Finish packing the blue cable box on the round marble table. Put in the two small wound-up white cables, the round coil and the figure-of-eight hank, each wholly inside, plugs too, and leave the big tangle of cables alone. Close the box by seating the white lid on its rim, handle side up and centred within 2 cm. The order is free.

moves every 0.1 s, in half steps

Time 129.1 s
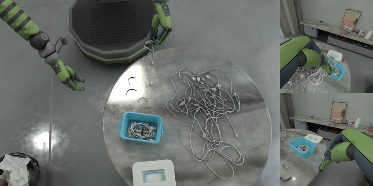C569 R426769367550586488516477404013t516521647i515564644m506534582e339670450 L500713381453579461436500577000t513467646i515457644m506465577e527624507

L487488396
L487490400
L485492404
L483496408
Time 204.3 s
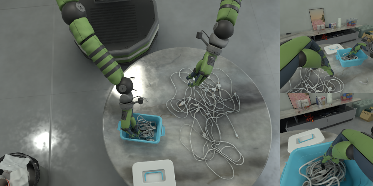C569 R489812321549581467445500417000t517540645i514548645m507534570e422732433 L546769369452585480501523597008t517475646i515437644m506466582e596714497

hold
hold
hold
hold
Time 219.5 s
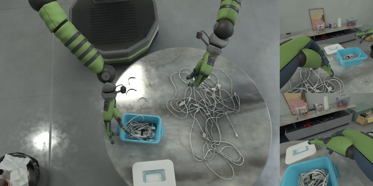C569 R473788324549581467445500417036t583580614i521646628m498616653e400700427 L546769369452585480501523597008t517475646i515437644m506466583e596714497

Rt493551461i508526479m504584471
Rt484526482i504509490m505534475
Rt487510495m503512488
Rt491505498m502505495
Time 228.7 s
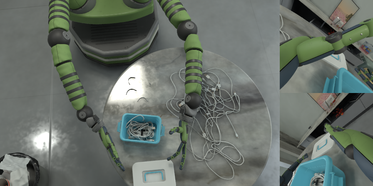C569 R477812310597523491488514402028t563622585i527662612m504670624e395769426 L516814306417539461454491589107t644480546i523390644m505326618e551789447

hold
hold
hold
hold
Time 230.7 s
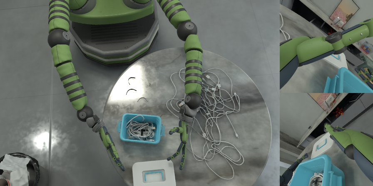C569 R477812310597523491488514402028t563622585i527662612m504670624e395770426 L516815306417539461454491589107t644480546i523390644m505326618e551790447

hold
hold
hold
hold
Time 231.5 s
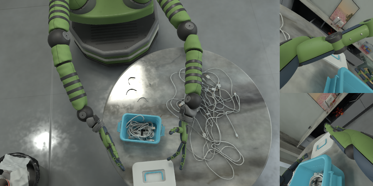C569 R477812310597523491488514402028t563622585i527662612m504670624e395770426 L516815306417539461454491589107t644480546i523390644m505326618e551790447

hold
hold
hold
hold
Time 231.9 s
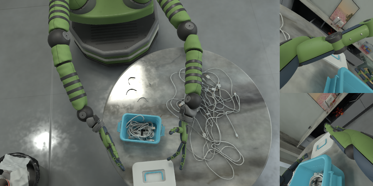C569 R477812310597523491488514402028t563622585i527662612m504670624e395770426 L516815306417539461454491589107t644480546i523390644m505326618e551790447

hold
hold
hold
hold
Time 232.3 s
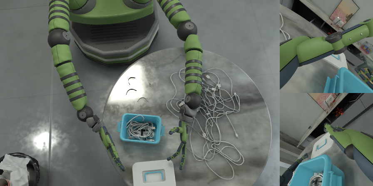C569 R477812310597523491488514402028t563622585i527662612m504670624e395770426 L516815306417539461454491589107t644480546i523390644m505326618e551790447

hold
hold
hold
hold
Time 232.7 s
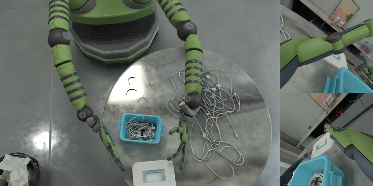C569 R477812310597523491488514402028t563622585i527662612m504670624e395770426 L516815306417539461454491589107t644480546i523390644m505326618e551790447

hold
hold
hold
hold
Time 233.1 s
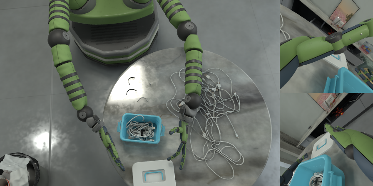C569 R477812310597523491488514402028t563622585i527662612m504670624e395770426 L516815306417539461454491589107t644480546i523390644m505326618e551790447

hold
hold
hold
hold
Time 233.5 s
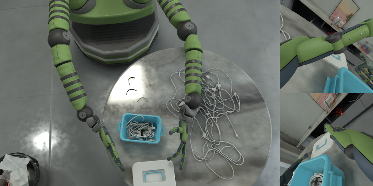C569 R477812310597523491488514402028t563622585i527662612m504670624e395770426 L516815306417539461454491589107t644480546i523390644m505326618e551790447

R508510500 L494510496500502498500
R518522498 L488524492500502496500
R526532496 L482536486
R528532496500498498500 L478536486500502496500
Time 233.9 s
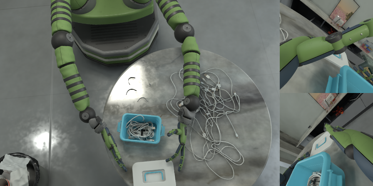C569 R480816309597523492488514402028t563622585i527662612m504670624e398774426 L514819305417540462455492589107t644480546i523390644m505326618e548791445

R526524498 L478528488
R526518500 L474518492
R520508502 L476508496498500498500
R516504502 L476502498m499500501
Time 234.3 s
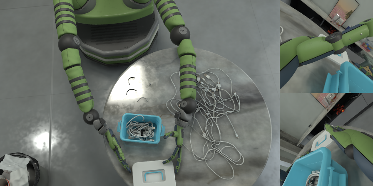C569 R484819308597522492489514402029t563622585i527662612m505670624e403782426 L511822303417541462455493589108t644480546i523390644m505326618e542793443

R512500502m499504494 L476500500500500498500
R512500504m499505493 L478500500i499500500m498502503
Rm498505493 Lm498504504
R506498506m498504493 L488500502m499504504
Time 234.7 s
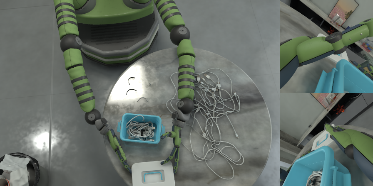C569 R485819308597522491488513402030t563622585i527662612m505673621e405784427 L509822303418542461455494589108t644480546i523389644m503324617e542793443

Rm498503494 Li498501501m500503503
Rm498503494 Li498502501m501505505
Rm498502494 Lm502507507
Rm498502493 Lm503508509
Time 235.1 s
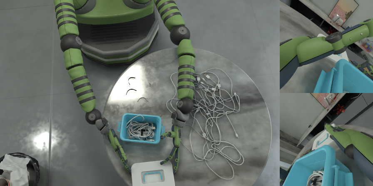C569 R486819308597522491488513402031t563622585i527662612m505676617e406783427 L508822302418542461454494589107t644480546i523391645m503326618e542793443

Rm498500496 Li497502499m504509510
Rm498499498 Li497500498m504508510
Rm498501499 Li497498498m503507508
R498498504m498501500 Li497496498m502505505
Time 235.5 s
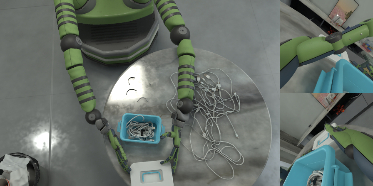C569 R486819308597522492488513402032t563622585i527662612m504677612e406783427 L508822302418542461454494589106t644480546i523391643m505328622e542793443

Rm499500502 Li498495500m501502501
Li498497501m500498497
Rm499498503 Li499501502m499497496
Rm499498504 L496500504i499503502m499497495
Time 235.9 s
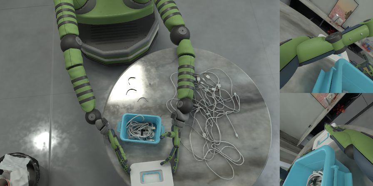C569 R485819308597522491488513402032t563622585i527662612m504677613e406784427 L508822303418542461455494589109t644480546i523387644m505326618e542793443

Rm499497504 Li499506503m499497496
Rm499497505 Li499508502m499500500
Rm499496505 Li499508501m500501503
R500498506m499496505 Li498502499
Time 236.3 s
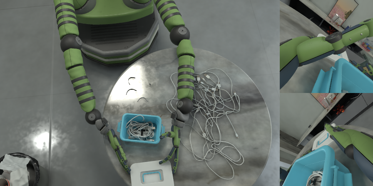C569 R485819308597522491488513402032t563622585i527662612m504677615e406784427 L508822303418541461455494589106t644480546i524393645m504324617e542793443

Rm499498504 Li498497497m501502503
Rm499497504 Li498494496m501503503
Rm499495506 Li497492496m501501500
Rm498497503 Li497492498
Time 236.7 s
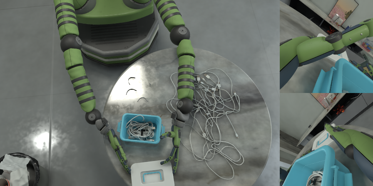C569 R485819308597522491488513402031t563622585i527662612m505676617e406784427 L508822303418542461455494589110t644480546i523387641m504324616e542793443

Rm498495506 Li498496500m501504503
Rm498495506 Li498504503m501506507
R500498506 Li499507504m501508509
Rm498494507 Li500507504m501505507
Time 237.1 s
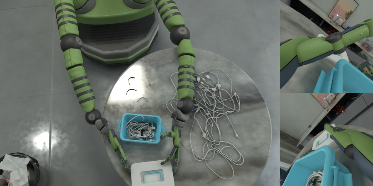C569 R485819308597523491488513402031t563622585i527662612m504675617e406784427 L508822303418541461455494589108t644480546i523388644m504327619e542793443

Li500509504m501505507
Li500509502m501505507
Li499505500m501504505
Li499495497m500503503
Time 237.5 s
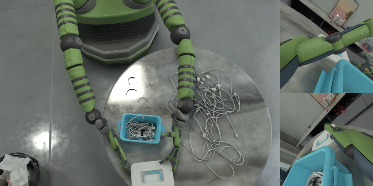C569 R485819308597523491487513402031t563622585i527662612m504675618e406783427 L508822302418542460454494589104t644480546i524396646m505327621e543793443

Li497493496m500495493
Li496493496m499495493
Li496492496m498495493
Lm499495493
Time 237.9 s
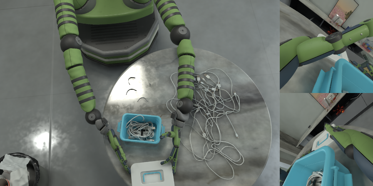C569 R485819308597523491487513402031t563622585i527662612m504674619e406783427 L508822303418542461455494589110t644480546i522387641m503324617e542793443

Li498495500m500495493
Li500504503m501495493
Li501507504m502495493
Li502508504
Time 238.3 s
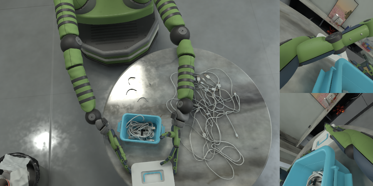C569 R485819308597522491488513402030t563622585i527662612m504674619e406783427 L508822303418542461455494589111t644480546i524388644m504320611e542793443

Rm498495504 Li502509504m501500500
Li500509503m500504505
Li498507501m499504506
Rm498496504 Li496497498m499506507
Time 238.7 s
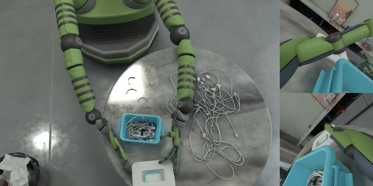C569 R486819308597522491488513402030t563622585i527662612m504672620e406784427 L508822303418542461455494589107t644480546i525396647m504321612e542793443

Rm498495504 Li494493496m499508510
Li493493496m499508510
Rm498496504 Li493493496m500511513
Li495491496m502511512
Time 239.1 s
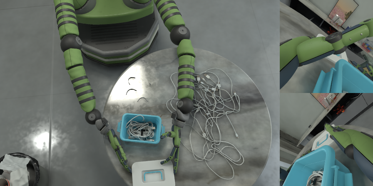C569 R486819308597522491488513402029t563622585i527662612m504671621e406784427 L508822302418541461454494589109t644480546i520389642m502323616e542793443

Li497491497m504509510
Li500494500m505508508
Li503503503m506508508
Rm498497504 Li505507504
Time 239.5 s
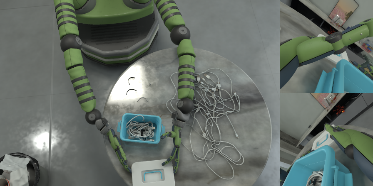C569 R485819308597523491488513402029t563622585i527662612m504671621e406783427 L509822302418542460454494589110t644480546i523385643m506326618e543793443

Rm498498504 Li504510504m504510510
Rm498498504 Li502512504m501510510
Rm498499501 Li499506501m498509510
Rm498499501 Li497498499m494508509
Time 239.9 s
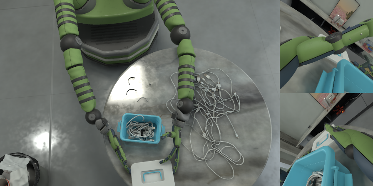C569 R485819308597523490487513402031t563622585i527662612m504674619e406783427 L509823302418542460454494588103t644480546i526396646m507327620e543793443

Rm498499501 Li497494498m492506508
Rm498498503 Li497493497m491505506
Rm498498503 Li497492496m492505504
Rm498496504 Li499497499m493498497
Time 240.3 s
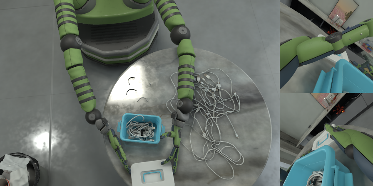C569 R486819308597523491488513402031t563622585i527662612m504676617e406783427 L508822302418542460454495589108t644480546i522387642m501327620e543793443

Rm498493507 Li501500501m496495493
Rm498494506 Li502505502m499495493
Rm498497502 Li502507502m503495493
Li501507502m506498497
